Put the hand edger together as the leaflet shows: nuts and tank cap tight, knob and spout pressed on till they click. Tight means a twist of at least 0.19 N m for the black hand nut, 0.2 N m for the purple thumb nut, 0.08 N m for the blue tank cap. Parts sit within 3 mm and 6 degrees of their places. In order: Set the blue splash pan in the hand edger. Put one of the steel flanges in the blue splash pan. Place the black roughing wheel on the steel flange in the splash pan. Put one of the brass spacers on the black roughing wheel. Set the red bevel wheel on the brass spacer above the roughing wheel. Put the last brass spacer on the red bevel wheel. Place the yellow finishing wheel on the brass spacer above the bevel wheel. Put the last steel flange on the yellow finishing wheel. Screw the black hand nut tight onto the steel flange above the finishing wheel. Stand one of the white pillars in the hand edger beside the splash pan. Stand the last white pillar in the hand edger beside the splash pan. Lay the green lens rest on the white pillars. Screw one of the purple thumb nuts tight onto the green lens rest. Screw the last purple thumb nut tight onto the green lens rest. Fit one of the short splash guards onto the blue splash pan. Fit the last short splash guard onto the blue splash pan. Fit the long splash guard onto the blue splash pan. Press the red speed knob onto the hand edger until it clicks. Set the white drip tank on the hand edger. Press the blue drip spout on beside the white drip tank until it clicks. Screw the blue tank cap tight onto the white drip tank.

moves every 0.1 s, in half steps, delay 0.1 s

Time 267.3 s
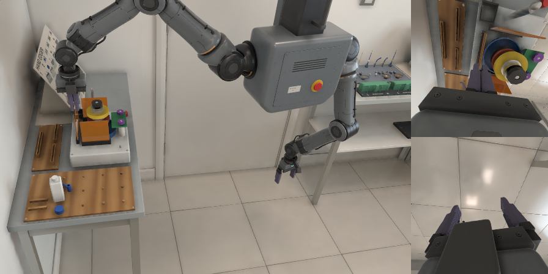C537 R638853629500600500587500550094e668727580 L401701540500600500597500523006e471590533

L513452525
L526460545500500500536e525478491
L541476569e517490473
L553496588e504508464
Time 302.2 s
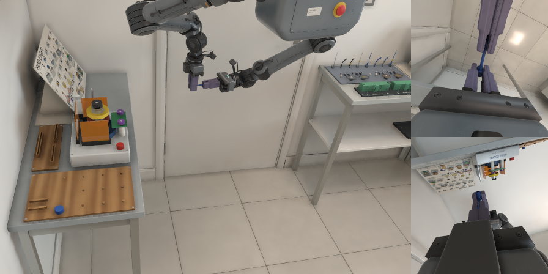C537 R516711619408500461539500408005e637654635 L506715615498600500539501408014e460621563

hold
hold
R512500505
R532500515
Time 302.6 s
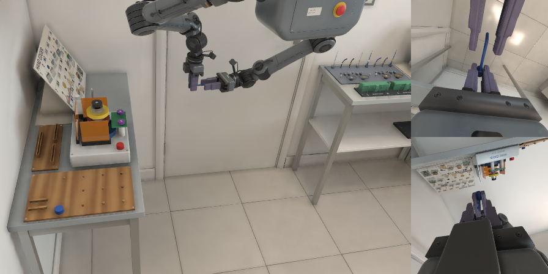C537 R516711619408500461539500408030e637654635 L506715615498600500539501408014e460621563

R560500525502500499500 L499492498500496500500
R584502535503500496500 L495476498500490500500
R599512538504498486500 L480466492500474500500e481466494
R605526533511498474500 L461466482500448500500e475458477
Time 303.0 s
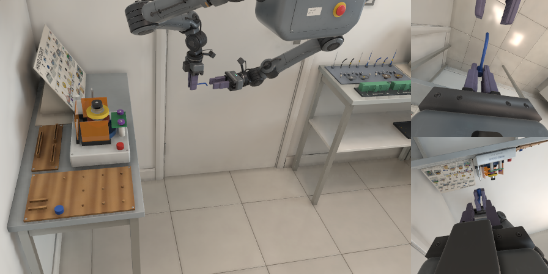C537 R529711624408502461539500408030e649653639 L505712615498600500542501409014e460620563

R607548523517500464500 L444472475500426500500e475464457
R607568507517500459500 L434478469499412498500
R608580500518500457500 L431482468499406498500
R607586498520500456500 L427486468500404500500
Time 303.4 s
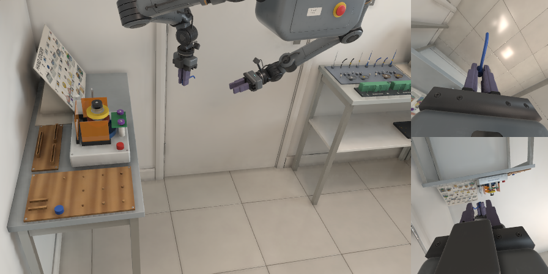C537 R553722630412529462540500408030e668645646 L494706610499600500582501443014e454611554

R609588497520500456500 L429490467500406500500
R611588496519500454500 L430490469500406500500
R611588496517500455500 L430490469500406500500
R610586499518500457500 L430490469501404502500
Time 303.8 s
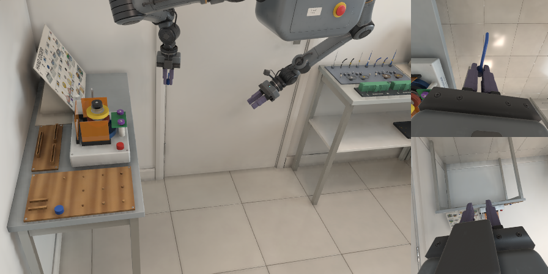C537 R577741629428563469539500408030e678640647 L478703602500600499599500513014e451604542

R611584496520498456500 L429492467501404502500
R614584497519498454500 L430490469500406500500
R613584500519500454500 L430490469500406500500
R613582500520500456500 L430490469500406500500
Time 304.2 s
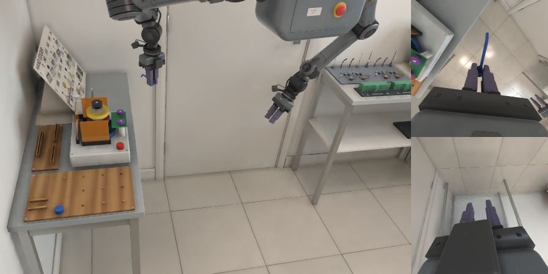C537 R603760628454587480540500408030e681640645 L462701595500600499564500577014e451597532

R614580497520500456500 L429492467500406500500
R611576496520500456500e470524486 L430490469501404502500
R595564500516500462500e461522495 L430490469501404502500
R567546503513500473500e466518495 L428490470500406500500
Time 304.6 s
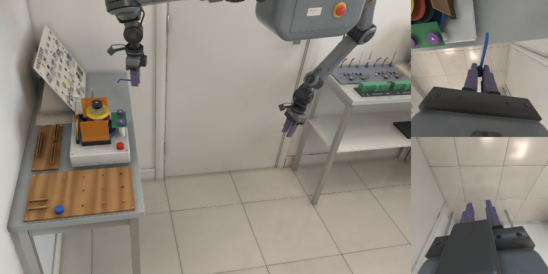C537 R628778628486599493540499408030e677644641 L446699588500600500496500600014e451591526

R539526502510500484500 L430490469500406500500
R516510501 L430490469500404500500
L430492469500404500500
L430492469500406500500
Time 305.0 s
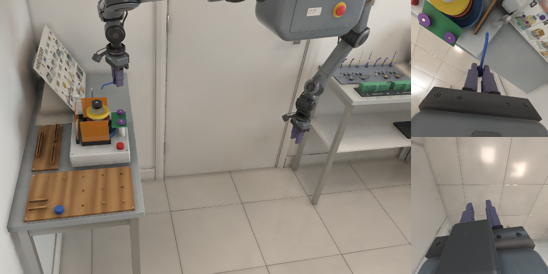C537 R638785628500600500540500408030e672647640 L430697581500600500430500571014e451587523

L431490468498408501500
L432490470498408501500
L442492476501420502500
L458496481501442502500
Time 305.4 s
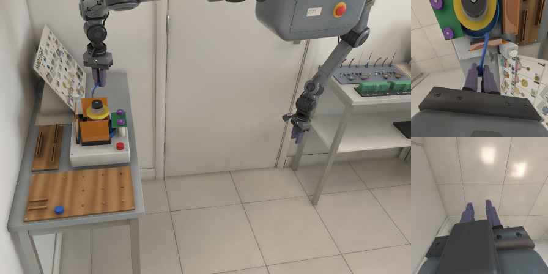C537 R638785628500600500540500408030e672647640 L415695575500600500400500506014e451587523

L476498488500466500500
L491498496500486500500
hold
hold
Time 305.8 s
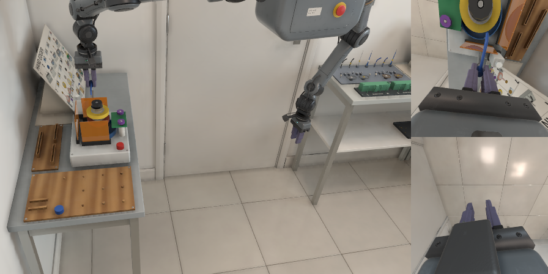C537 R638785628500600500540500408030e672647640 L409694572500600501403500477014e451588524

hold
L498510501497500499500
L498520501
L499524503
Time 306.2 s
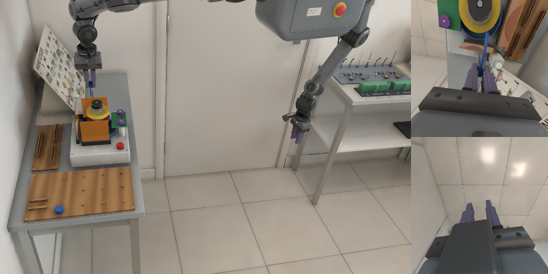C537 R638785628500600500540500408030e672647640 L408695572500600499403500476014e451589524

L500522500
L499518498
L499514498
L499514498
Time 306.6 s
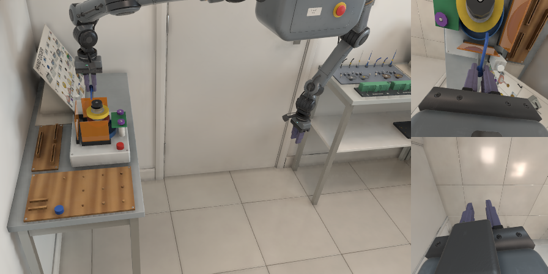C537 R638785628500600500540500408030e672647640 L408699572500600499403500477014e451592526

L499518498
hold
L499514498
L499506498
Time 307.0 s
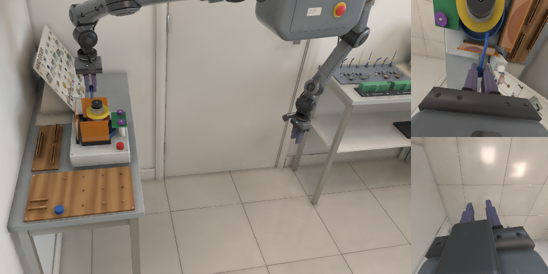C537 R638785628500600500540500408030e672647640 L408700572501600500403500476015e451592527

L499500498
L499496498
L499492498
L499490498
hold
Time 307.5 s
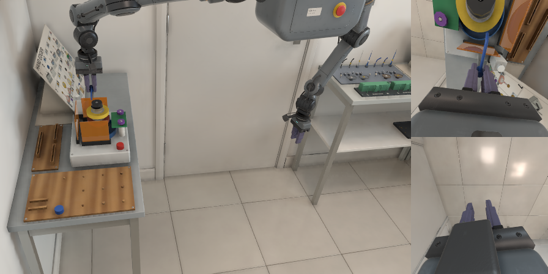C537 R638785628500600500540500408030e672647640 L408700572500600500403500477014e451592526

hold
L499496498500500500511
L499500498
hold
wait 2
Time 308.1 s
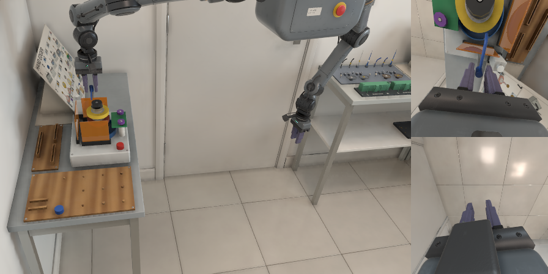C537 R638785628500600500540500408030e672647640 L408700572500600500403500477025e451592526

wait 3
L501478497
L500456491500498500517
L498436470500492500500
L498428445500486500500
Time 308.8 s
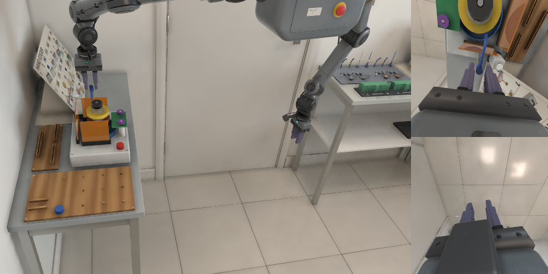C537 R638785628500600500540500408030e672647640 L408695571500600500403500476025e451589524

R499500498 L498438415499478498500
L499452394499474498500e525428444
L499462386500472500500e529430448
L499468386500470500500e532436454
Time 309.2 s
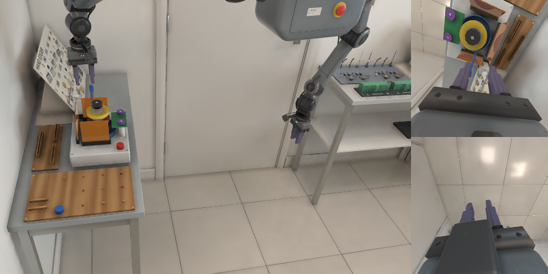C537 R638785628500600500540500408030e672647640 L408681554500600499408500461042e455573513

L500470383500470500500e534444457
L498468384502470499500
L497470382500470500500
L498470384500470500500
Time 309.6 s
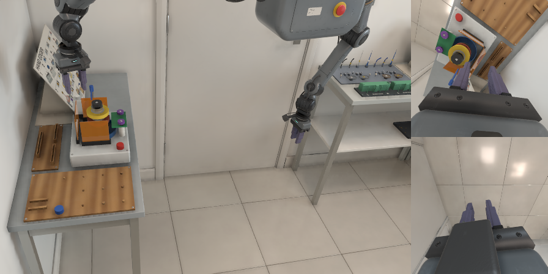C537 R638785628500600500540500408030e672647640 L408674528500600499419500441042e463560503

L500470383500470500500
L500470383500470500500
L498468384500470500500
L498468384500470500500
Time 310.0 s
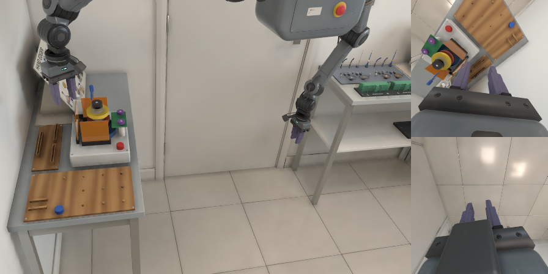C537 R638785628500600500540500408030e672647640 L407668501500600500435500424042e469553497

L498470384500470500500
L498470384500470500500
L500472387498470501500
L499474394498472501500
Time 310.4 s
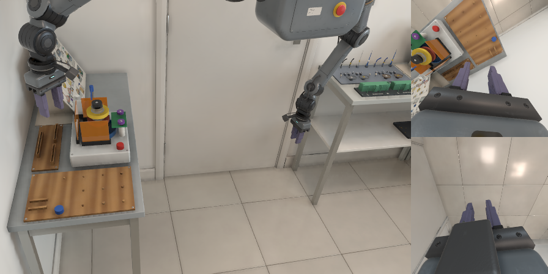C537 R638785628500600500540500408030e672647640 L407661475500600500455500411042e473553493

L498478418500480500500
L499484446500486500500
L499492473
L500498491
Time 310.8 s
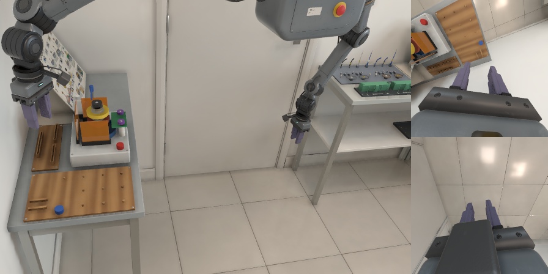C537 R638785628500600500540500408030e672647640 L407656457500600500470500405042e472557492

hold
hold
L500502500
R500504500 L500506500
R500512500e499512503 L500512500e502512499
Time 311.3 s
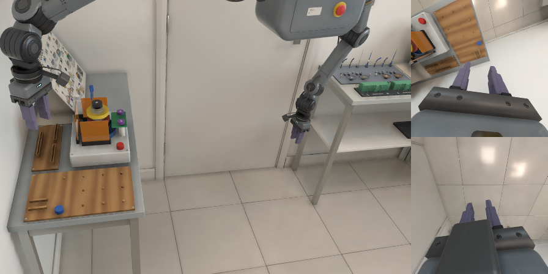C537 R638785628500600500540500408030e672647640 L407656456500600500471500404042e472557492

R500520500e502522504 L500518500e502522499
R500526500e503528501 L500526500e500528500
R500532500e500534500 L500534500e500532500
R500540500e497540499 L500542500e500540500
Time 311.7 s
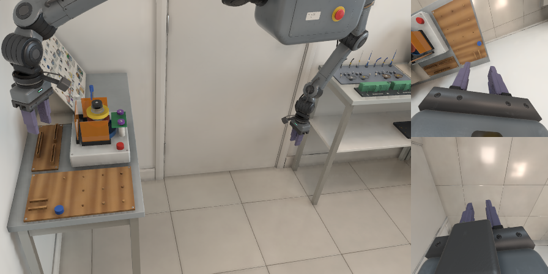C537 R638789628500600500540500408030e672651640 L407660456500600500471500404042e472561492

R500548500e494544497 L500546500e499544498
R502548499e493546495 L500548500e499544498
R500542500e499540498 L500542500e500540500
R501540502e500540500 L500540500e500540500
